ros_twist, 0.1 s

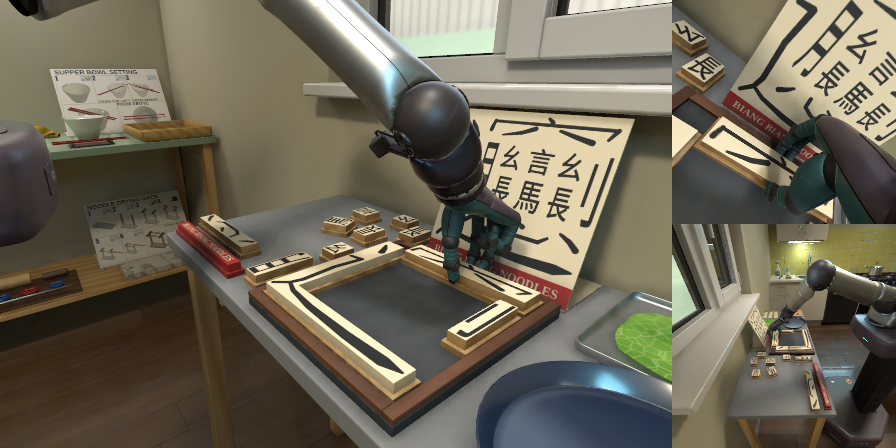R 591 -191 36, 0 0 -100, 100 0 0, 32, tips 16 21 125, 24 68 125, 7 69 125, -10 43 56, -22 42 51. Base. Camera 146 -486 288, 56 75 -35, 80 -60 -1

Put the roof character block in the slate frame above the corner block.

twist: {linear: {x: 0.000, y: 0.000, z: 0.000}, angular: {x: 0.00, y: 0.00, z: 0.00}}
gripper: {position: 0.018}
thumb: {thumb_x: -0.019, thumb_y: -0.152, thumb_z: 0.032}
index: {index_x: 0.010, index_y: 0.086, index_z: 0.013}
middle: {middle_x: 0.012, middle_y: 0.070, middle_z: 0.012}
ring: {ring_x: 0.000, ring_y: 0.000, ring_z: 0.000}
little: {little_x: 0.000, little_y: 0.000, little_z: 0.000}
cmd_vel: {linear: {x: 0.000, y: 0.000}, angular: {z: 0.00}}
